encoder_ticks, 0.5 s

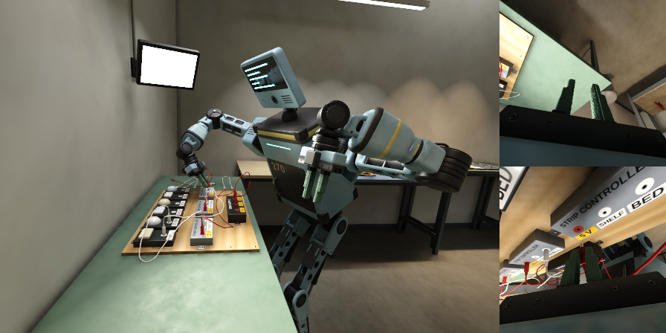R joints -30 124 30 107 147 -65 -112, 383 -275 83, -39 52 -76, -80 -60 0, 11. L joints 148 89 -95 127 -81 102 -139, 368 418 244, 20 1 -98, -3 100 0, 27. Torso joints 413. Base. Camera 826 845 443, -51 -83 -21, -86 52 5
1712,3460,2392,3266,3721,1310,769,11,3729,3061,969,3497,1129,3208,464,27,413,0,0,2048

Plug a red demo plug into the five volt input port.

1709,3457,2390,3267,3716,1316,770,0,3729,3061,969,3497,1129,3208,464,27,413,0,0,2048
